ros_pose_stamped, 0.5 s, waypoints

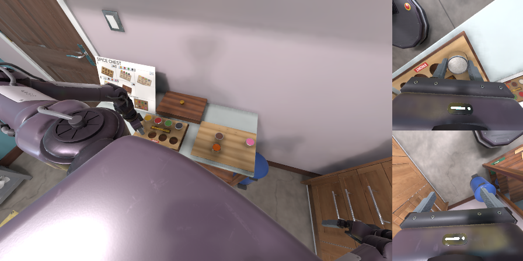R 395 -429 104, 0 0 -100, 0 100 0, 110. L 207 570 58, 0 0 -100, 23 97 0, 49. Base. Head 40 58. Camera 105 46 726, 40 33 -85, 64 -77 0
right_pose: {position: {x: 0.3947, y: -0.4285, z: 0.1042}, orientation: {x: 0.000, y: -1.000, z: 0.001, w: 0.001}}
right_gripper: {position: 0.1100}
left_pose: {position: {x: 0.2072, y: 0.5698, z: 0.0577}, orientation: {x: -0.117, y: -0.993, z: -0.001, w: 0.000}}
left_gripper: {position: 0.0486}
base: {forward: 0.0000, left: 0.0000, turn_left: 0.000}
head: {pan: 0.697, tilt: 1.021}

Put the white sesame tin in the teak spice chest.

right_pose: {position: {x: 0.3945, y: -0.4287, z: 0.1042}, orientation: {x: 0.000, y: -1.000, z: 0.001, w: 0.001}}
left_pose: {position: {x: 0.2077, y: 0.5695, z: 0.0438}, orientation: {x: -0.117, y: -0.993, z: -0.001, w: 0.000}}
left_gripper: {position: 0.0616}
base: {forward: 0.0001, left: -0.0001, turn_left: 0.000}
